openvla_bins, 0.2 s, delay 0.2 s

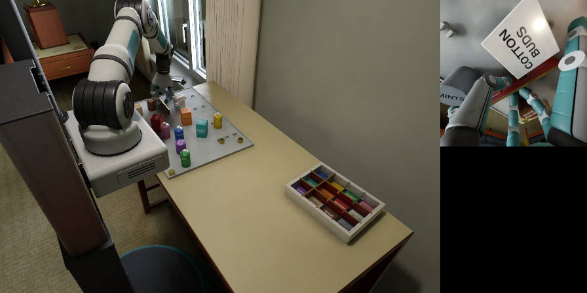R -285 -224 1452, -14 81 57, -85 20 -49, 20, tips 0 -18 147, 112 -37 129, 11 15 147, -11 14 147, -111 -36 131. Base. Camera 799, 0 -77 -64

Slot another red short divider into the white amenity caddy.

128 128 128 128 128 128 17 128 135 126 131 127 126 125 124 126 131 123 126 128 128 128 128 128 128
